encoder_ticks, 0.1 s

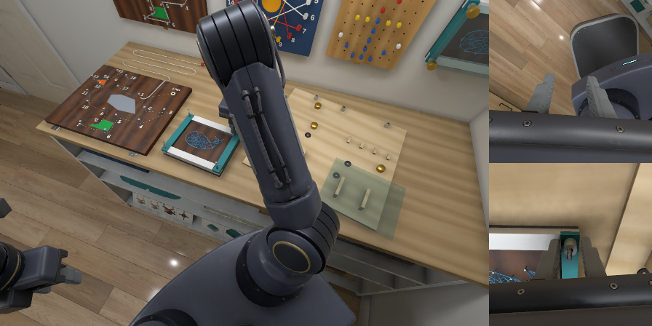R joints -18 44 -50 98 21 45 20, 469 -333 48, 0 1 -100, -81 -58 -1, 26. L joints -17 -13 3 129 -19 72 7, 253 200 221, 0 0 -100, -34 -94 0, 40. Torso joints 511. Base. Head -36 58. Camera 28 -40 690, 43 -31 -85, -59 -81 0
1838,2554,1475,3158,2285,2555,2277,26,1860,1904,2085,3518,1830,2862,2132,40,511,0,0,2048,1639,2710

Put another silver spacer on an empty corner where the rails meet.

1833,2550,1471,3157,2282,2560,2280,26,1860,1904,2085,3518,1830,2862,2132,40,511,0,0,2048,1640,2709
